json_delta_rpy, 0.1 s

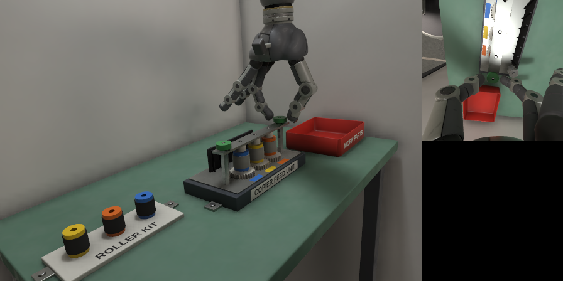R 642 -178 124, 0 0 -100, 95 30 0, 32, tips 0 -29 176, 30 123 158, 0 27 178, -30 124 158. Camera 180 319 276, 79 -54 -30, -58 -81 -9

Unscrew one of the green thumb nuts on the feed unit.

{"arm": {"rotation": {"roll": 0.0, "pitch": 0.0, "yaw": -12.0}, "index": {"index_x": 0.0, "index_y": 0.8, "index_z": -1.1}}}
